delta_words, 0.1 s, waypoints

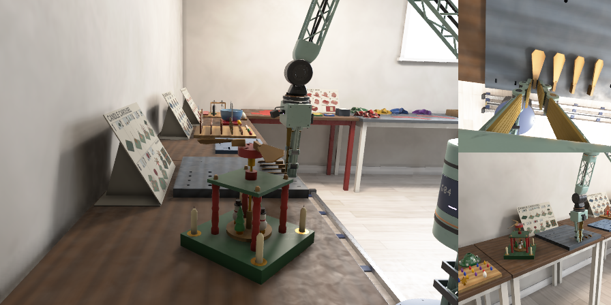R 229 325 1161, 0 100 3, -6 -3 100, 17. Camera 381, 1 22 97, 100 -3 0

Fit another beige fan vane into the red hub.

R right 0 tipaway 0 close 17
